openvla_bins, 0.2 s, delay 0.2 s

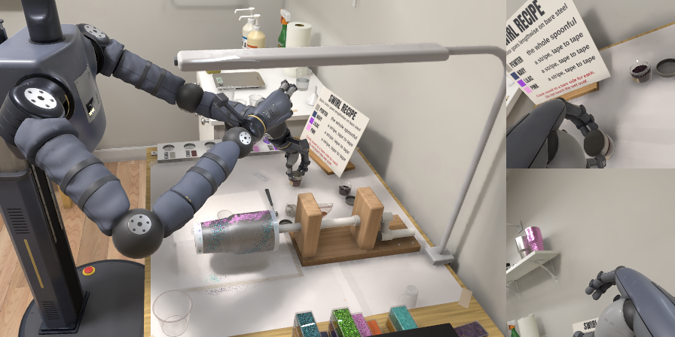R 55 -198 1122, 6 -39 92, 83 -49 -26, 55, tips 15 12 125, 23 82 126, 7 81 126, -10 40 66, -21 39 59. L 138 16 1363, -3 86 52, -70 35 -62, 34, tips 16 -22 124, 24 -71 125, 7 -70 125, -10 -42 56, -22 -41 51. Base. Camera 811, 3 -83 -56

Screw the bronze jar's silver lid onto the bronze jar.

128 128 128 128 128 128 145 128 128 128 128 128 128 128 128 128 128 128 128 128 128 128 128 128 128 129 128 128 51 128 128 128 128 128 128 128 128 128 128 128 128 128 128 128 128 128 128
